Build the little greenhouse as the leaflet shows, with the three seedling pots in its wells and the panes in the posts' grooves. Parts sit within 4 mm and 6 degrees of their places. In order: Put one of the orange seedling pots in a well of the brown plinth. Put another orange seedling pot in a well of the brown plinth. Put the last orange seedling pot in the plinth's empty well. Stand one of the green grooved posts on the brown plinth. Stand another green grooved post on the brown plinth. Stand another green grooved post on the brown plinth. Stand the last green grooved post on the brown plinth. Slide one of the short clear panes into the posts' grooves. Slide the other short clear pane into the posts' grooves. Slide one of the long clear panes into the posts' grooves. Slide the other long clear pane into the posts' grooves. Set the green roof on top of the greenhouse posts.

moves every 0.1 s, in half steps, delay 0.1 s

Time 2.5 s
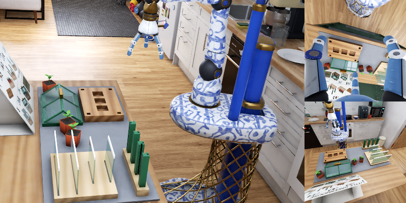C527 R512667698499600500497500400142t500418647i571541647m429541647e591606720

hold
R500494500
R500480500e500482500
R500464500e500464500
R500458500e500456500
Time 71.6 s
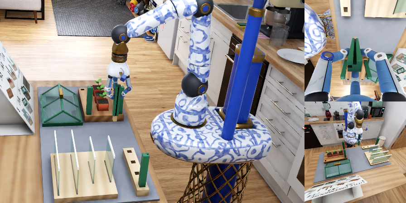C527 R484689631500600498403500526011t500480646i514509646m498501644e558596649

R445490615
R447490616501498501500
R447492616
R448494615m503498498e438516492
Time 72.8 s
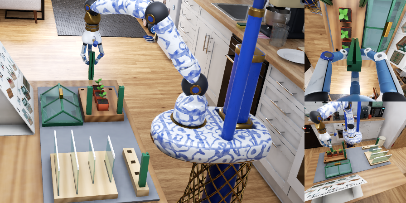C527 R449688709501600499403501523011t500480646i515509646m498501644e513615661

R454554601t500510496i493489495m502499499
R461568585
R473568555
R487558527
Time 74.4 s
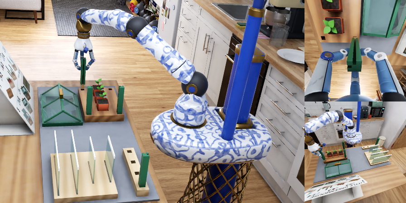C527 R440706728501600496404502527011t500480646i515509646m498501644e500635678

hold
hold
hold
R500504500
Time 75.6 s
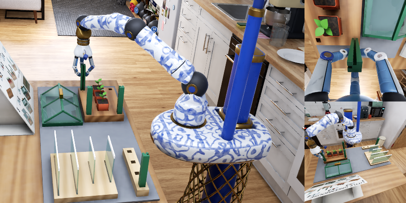C527 R440715728501600496404502527011t500480646i515509646m497501644e499637678

Rt500505498i496494498m501500500
Rt500500501i499500500m501500500
Rt500499500i501500500m499500500
Rt500499500i502501500m498501500
Rt500498499m497501500
Rt500497500i503501500m497502500
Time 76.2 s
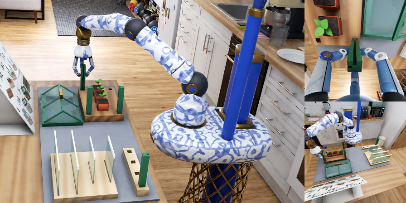C527 R440715728501600496404502527014t500478647i516510647m496501645e499637678

Rt500491500i507503500m488507501
Rt500493500i506503500m484510501
Rt500496500i504502500m485510502
Rt500501500
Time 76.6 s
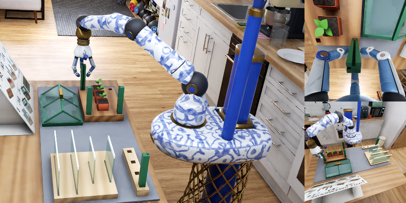C527 R440715728501600496404502527030t500471646i521513647m487506645e499637678

Rt500503500
Rt500503500
Rm499501500
hold
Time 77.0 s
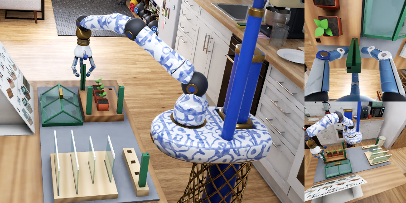C527 R440715728501600496404502527037t500473646i522513647m478513647e499637678

hold
R500478500t500498500i503501500m497501500
R500452500
R503420497m498501500
R506400486500496500500
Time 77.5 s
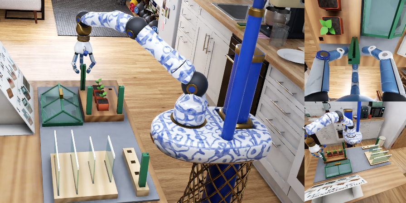C527 R440708728501600496404502527041t500472646i525514647m475514647e500635678

R515402459500490500500
R528422432500484500500e537434443
R538448408500478500500
R543472394500474500500
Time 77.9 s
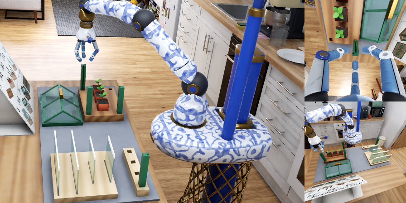C527 R444689718500600497402501518042t500471646i525514647m475514647e506624671

R546488388500472500500
R548494387500472500500
R546494388499472499500
R545494387499470499500
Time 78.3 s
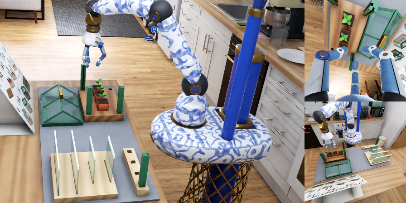C527 R454686694500600497400500498042t500471646i525514647m475514647e521609657

R546496388501472499500
R548496387501472499500
R546496388499472499500
R546496388499472499500
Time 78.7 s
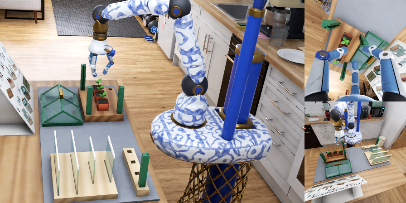C527 R464685670500600498403499477042t500471646i525514647m475514647e537601650

R546496388499472499500
R546496388499472499500
R545496389500472500500
R546496388500472500500
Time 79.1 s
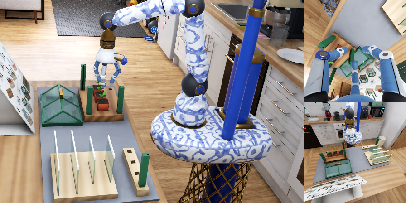C527 R473685645500600498410499457042t500471646i525514647m475514647e549598648

R546496388499472499500
R546496388499472499500
R546498388499472499500
R546500388499474499500
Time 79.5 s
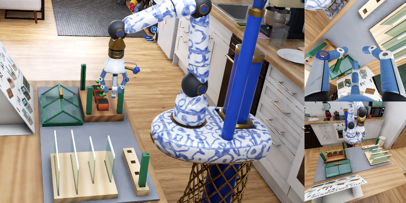C527 R484684618500600499422499437042t500471646i525514647m475514647e556597647

R545500389499474499500
R545500389500472500500
R546502388500472500500
R546506388499472499500
